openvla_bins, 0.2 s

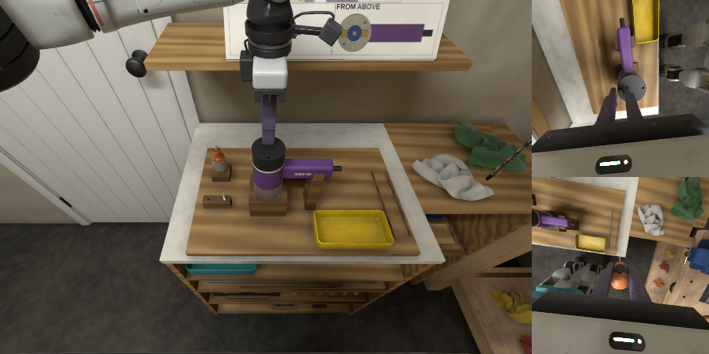R 374 -97 293, 0 61 79, 100 0 0, 33. L 5 -87 489, 0 61 79, 0 79 -61, 18. Base. Head 0 52. Camera 562, 0 -62 -79

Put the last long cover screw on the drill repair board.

128 128 128 128 128 128 0 128 128 128 128 128 128 0 128 128 128 128 128
